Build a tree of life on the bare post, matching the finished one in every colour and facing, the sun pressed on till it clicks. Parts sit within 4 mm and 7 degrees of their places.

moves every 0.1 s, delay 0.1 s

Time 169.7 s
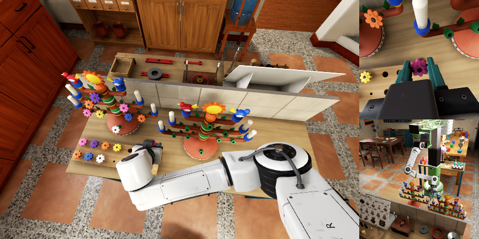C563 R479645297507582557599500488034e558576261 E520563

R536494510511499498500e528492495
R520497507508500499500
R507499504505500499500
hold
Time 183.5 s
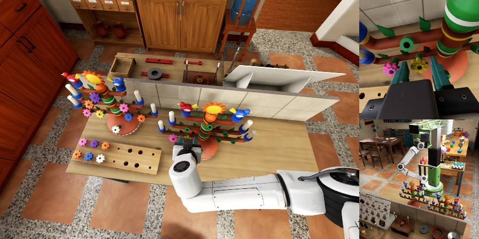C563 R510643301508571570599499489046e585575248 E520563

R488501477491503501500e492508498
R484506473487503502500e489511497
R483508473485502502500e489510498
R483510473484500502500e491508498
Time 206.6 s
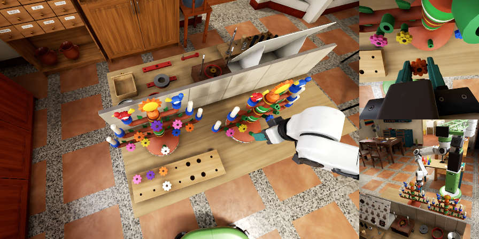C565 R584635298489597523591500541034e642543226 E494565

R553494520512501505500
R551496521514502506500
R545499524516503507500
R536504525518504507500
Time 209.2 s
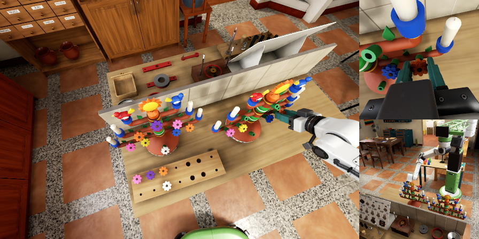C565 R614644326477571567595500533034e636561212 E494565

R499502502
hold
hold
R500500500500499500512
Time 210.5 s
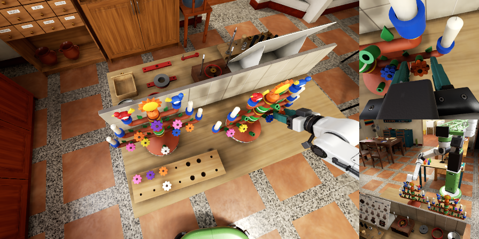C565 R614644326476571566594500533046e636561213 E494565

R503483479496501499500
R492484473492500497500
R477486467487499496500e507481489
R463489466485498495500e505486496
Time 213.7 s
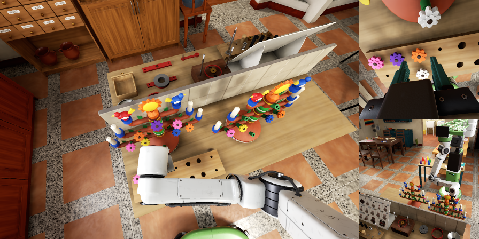C565 R485654266500600500596500529046e567604246 E494565

R500501500
R500507500
R500514501
R500517501
R500517500
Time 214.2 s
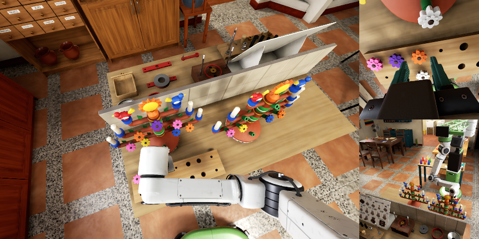C565 R485657266500600500596500529046e567604245 E494565

R500517500
R500515500
R500512500
R500509499
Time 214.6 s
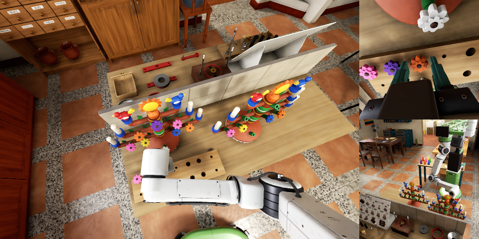C565 R485664267500600500596500529046e567605245 E494565

hold
hold
R500499500500500500483
hold
R500500500
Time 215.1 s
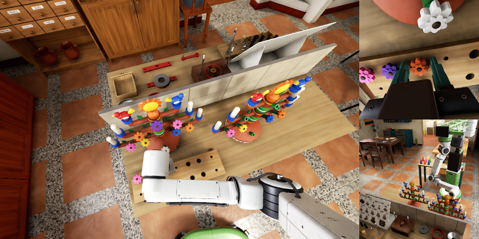C565 R485666266500600500596500529046e567605244 E494565

hold
hold
hold
hold
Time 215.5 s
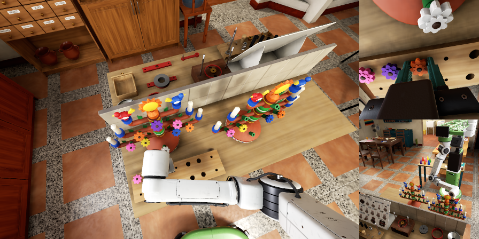C565 R485666266500600500596500529034e567605244 E494565

R500495500
R500489500500500500494
R501485501501500500500
R503484502502500500500
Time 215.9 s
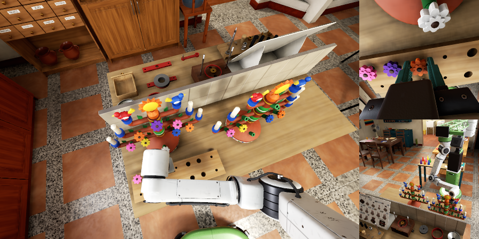C565 R485664266500600500596500529034e567605244 E494565

R513484506503500501500
R527483512504500501500
R539481518504500501500
R546481520503499501500
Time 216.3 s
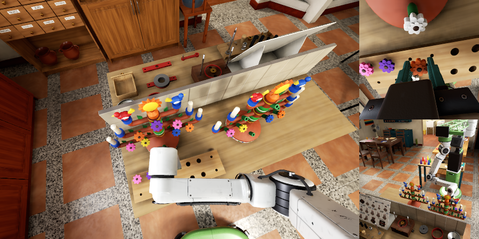C565 R492657270499600505596500529034e573603246 E494565

R550481520503498501500
R551481519503498501500
R551481519503498501500
R551481519503498500500
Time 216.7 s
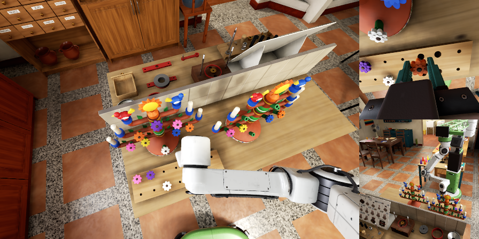C565 R513649278496599510595500531034e594594248 E494565

R551481519504497501500
R551482518505497502500e547465489
R551481517505497502500e546464483
R551480517506497502500e542464477
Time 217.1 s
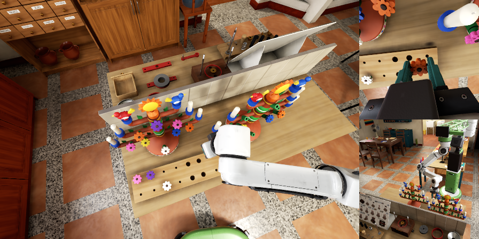C565 R534641286494599516594500535034e614581245 E494565

R550479518508497503500e539465469
R550479518510497504500e536464463
R547478519513498505500e531468456
R543477520516499506500e524475450
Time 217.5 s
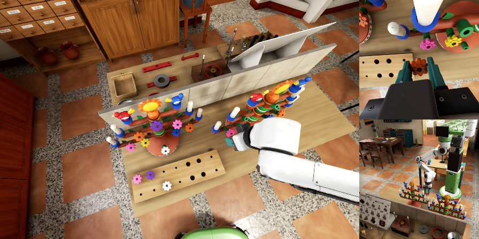C565 R555632293488595527592500539034e630566233 E494565

R534478519517501507500
R524480518518503508500
R513484517518504507500
R505488516518505507500
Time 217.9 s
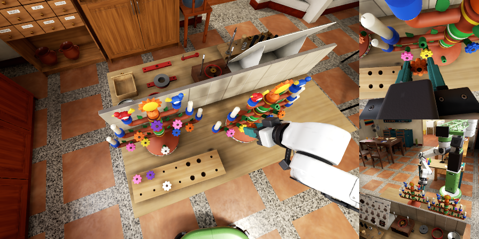C565 R568624301480584550593500537034e637559212 E494565

R500492514515505505500
R499497509511503504500
R499499505506501502500
hold
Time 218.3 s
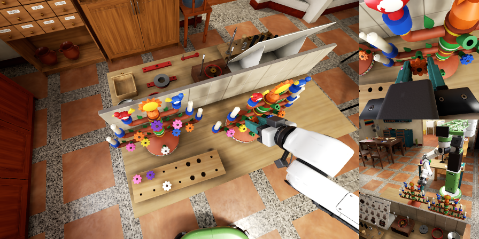C565 R568621306478572566595500532034e631569199 E494565

R499500501501500500500
R499500500
hold
hold
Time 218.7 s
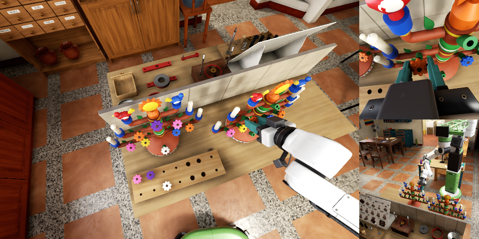C565 R568621306477571567595500532034e629570198 E494565

R500502501
R499504502
R499505503
R499504503
R499504503
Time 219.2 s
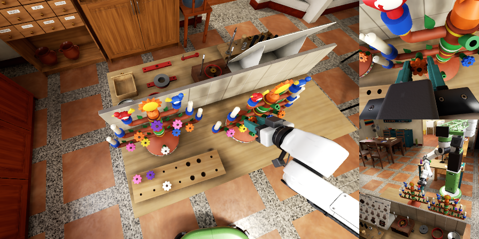C565 R568622307477571567595500532034e629571199 E494565

R498504504
R498504504
R499504504
R499504504
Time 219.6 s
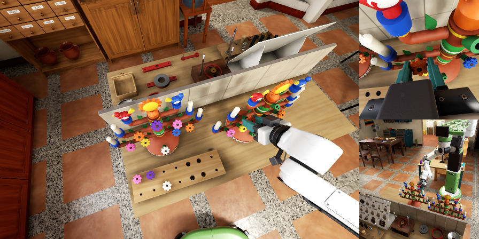C565 R567624309477571567595500532034e628573200 E494565

R499503503
hold
hold
R500500500500500500512
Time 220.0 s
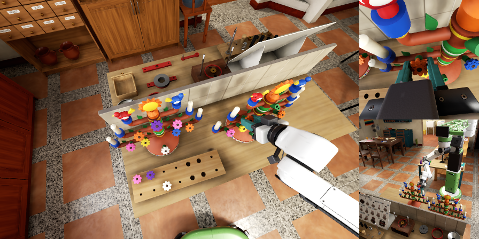C565 R567625310477571567595500532034e628574201 E494565

hold
hold
hold
hold
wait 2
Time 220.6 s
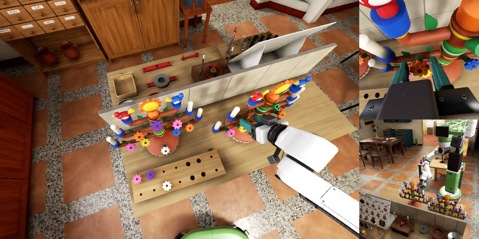C565 R567626310478571567595500532046e628574201 E494565

R501495496
R503489490
R504487487499500499500
R503490488497499499500
R500493488493496498500
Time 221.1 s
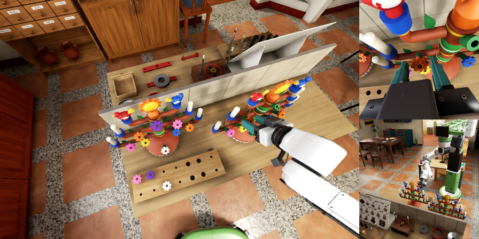C565 R568622307478571567595499532046e629571199 E494565

R496495486490493496500
R488498485487491495500
R480503484486490494500
R471509483485490493500
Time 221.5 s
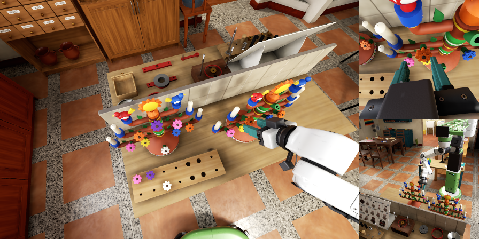C565 R566620301476580555592500540046e636561207 E494565

R464513482485491492500
R458517483486493492500
R454519483488494492500e476519559
R451520484489496493500
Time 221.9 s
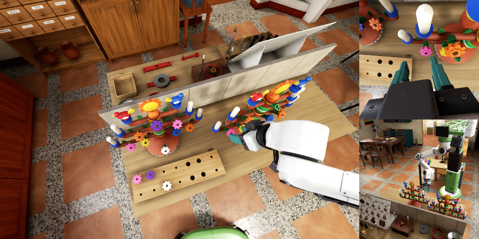C565 R552625294480592534586500552046e635560229 E494565

R451520484490497494500
R451520485491499495500
R451519485493500495500
R451518485494502496500
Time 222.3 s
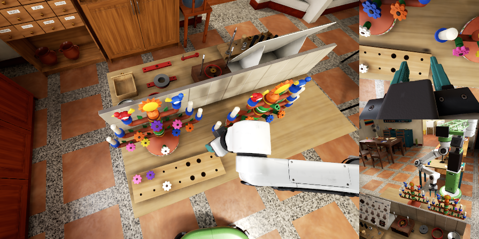C565 R532634287487597519583500556046e620572249 E494565

R451518484494503496500
R451517484494503497500
R451516483495503497500
R451515483496504497500e447524507
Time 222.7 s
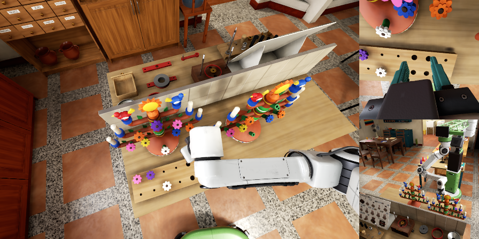C565 R511642281494599511585500553046e598585258 E494565

R450514482496505498500e447522503
R450513482497506499500e447521498
R450512481497507499500e448519494
R450510480497507499500e448516492
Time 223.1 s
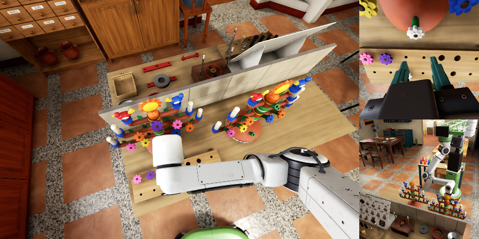C565 R490648274498600505588500547046e576595260 E494565

R451509478498507499500e450512491
R453508477499508500500e453508492
R454506477499508500500e456504494
R462505481499507501500e464501497
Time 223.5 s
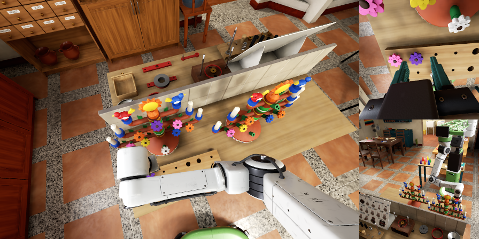C565 R470652265500600501593499537046e554600256 E494565

R473503486499505501500
R486501493500503501500
R494500498
hold
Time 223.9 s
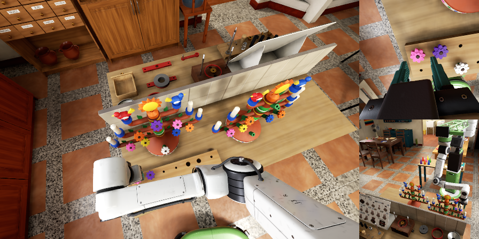C565 R458653258501600500596500530046e543600255 E494565

hold
hold
R500506501
R500514501500501500500
